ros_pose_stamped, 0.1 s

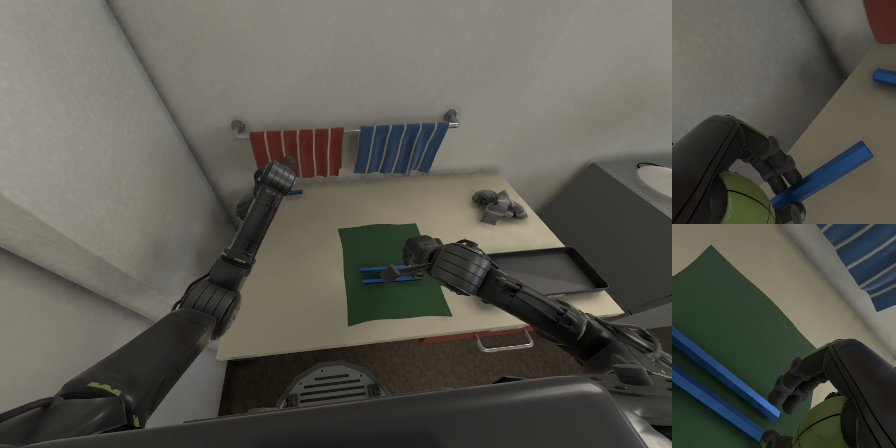R 350 -227 854, 1 -14 -99, 100 -1 1, 21, tips 15 29 124, 24 65 126, 6 65 126, -10 39 63, -22 40 56. L 561 174 837, 1 0 -100, -35 -94 0, 11, tips 15 -33 124, 24 -59 125, 7 -60 125, -10 -43 56, -22 -42 51. Base. Head -6 50. Camera 98 -10 1356, 63 -6 -77, -10 -100 0
right_pose: {position: {x: 0.3496, y: -0.2271, z: 0.8537}, orientation: {x: 0.710, y: 0.701, z: -0.046, w: 0.051}}
right_gripper: {position: 0.0207}
right_thumb: {thumb_x: 0.0153, thumb_y: 0.0292, thumb_z: 0.1244}
right_index: {index_x: 0.0239, index_y: 0.0646, index_z: 0.1257}
right_middle: {middle_x: 0.0065, middle_y: 0.0653, middle_z: 0.1257}
right_ring: {ring_x: -0.0101, ring_y: 0.0392, ring_z: 0.0631}
right_little: {little_x: -0.0219, little_y: 0.0398, little_z: 0.0562}
left_pose: {position: {x: 0.5607, y: 0.1743, z: 0.8373}, orientation: {x: -0.984, y: 0.177, z: -0.006, w: 0.001}}
left_gripper: {position: 0.0113}
left_thumb: {thumb_x: 0.0153, thumb_y: -0.0332, thumb_z: 0.1241}
left_index: {index_x: 0.0242, index_y: -0.0594, index_z: 0.1252}
left_middle: {middle_x: 0.0065, middle_y: -0.0597, middle_z: 0.1254}
left_ring: {ring_x: -0.0097, ring_y: -0.0428, ring_z: 0.0560}
left_little: {little_x: -0.0220, little_y: -0.0418, little_z: 0.0508}
base: {forward: 0.0000, left: 0.0000, turn_left: 0.000}
head: {pan: -0.099, tilt: 0.880}

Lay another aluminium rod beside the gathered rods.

right_pose: {position: {x: 0.3507, y: -0.2256, z: 0.8534}, orientation: {x: 0.710, y: 0.700, z: -0.047, w: 0.052}}
right_gripper: {position: 0.0208}
right_thumb: {thumb_x: 0.0154, thumb_y: 0.0297, thumb_z: 0.1244}
right_index: {index_x: 0.0239, index_y: 0.0645, index_z: 0.1257}
right_middle: {middle_x: 0.0065, middle_y: 0.0649, middle_z: 0.1249}
right_ring: {ring_x: -0.0100, ring_y: 0.0392, ring_z: 0.0651}
right_little: {little_x: -0.0219, little_y: 0.0398, little_z: 0.0582}
left_pose: {position: {x: 0.5589, y: 0.1721, z: 0.8379}, orientation: {x: -0.983, y: 0.185, z: -0.006, w: 0.001}}
left_gripper: {position: 0.0000}
left_thumb: {thumb_x: 0.0168, thumb_y: -0.0451, thumb_z: 0.1203}
left_index: {index_x: 0.0231, index_y: -0.0535, index_z: 0.1232}
left_middle: {middle_x: 0.0059, middle_y: -0.0545, middle_z: 0.1233}
left_ring: {ring_x: -0.0099, ring_y: -0.0421, ring_z: 0.0559}
left_little: {little_x: -0.0215, little_y: -0.0414, little_z: 0.0510}
head: {pan: -0.097, tilt: 0.879}
